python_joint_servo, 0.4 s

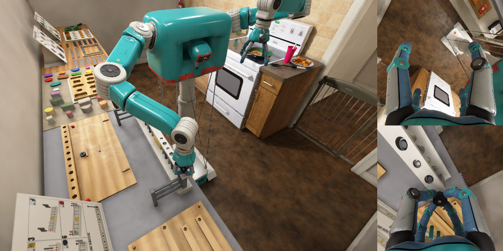R joints 67 56 -80 78 -93 72 -154, 519 -342 167, 0 -1 -100, 98 17 0, 22, tips 0 -18 121, 18 0 121, 0 17 121, -18 0 121. L joints 97 57 -63 122 -67 96 -2, 330 151 446, 0 0 -100, 0 -100 0, 126, tips 0 73 123, 73 0 123, 0 -73 123, -73 0 123. Torso joints 667. Base. Camera 836 -542 764, -60 41 -69, 54 84 3
right.servo_j([1.163, 0.982, -1.390, 1.369, -1.629, 1.254, -2.690])
right.gripper.move(0.022)
right.move_thumb(0.000, -0.018, 0.121)
right.move_index(0.018, 0.000, 0.121)
right.move_middle(0.000, 0.017, 0.121)
right.move_ring(-0.018, 0.000, 0.121)
left.servo_j([1.685, 0.994, -1.102, 2.132, -1.174, 1.671, -0.029])
left.gripper.move(0.126)
left.move_thumb(0.000, 0.073, 0.123)
left.move_index(0.073, 0.000, 0.123)
left.move_middle(0.000, -0.073, 0.123)
left.move_ring(-0.073, 0.000, 0.123)
torso.move(0.667)
base.move(0.000, 0.000, 0.000)

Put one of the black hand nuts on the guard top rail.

right.servo_j([1.149, 0.970, -1.394, 1.352, -1.636, 1.239, -2.697])
right.gripper.move(0.007)
right.move_thumb(0.000, -0.008, 0.116)
right.move_index(0.001, 0.000, 0.112)
right.move_middle(0.000, 0.001, 0.112)
right.move_ring(-0.001, 0.000, 0.112)
left.servo_j([1.685, 0.994, -1.103, 2.130, -1.174, 1.671, -0.030])
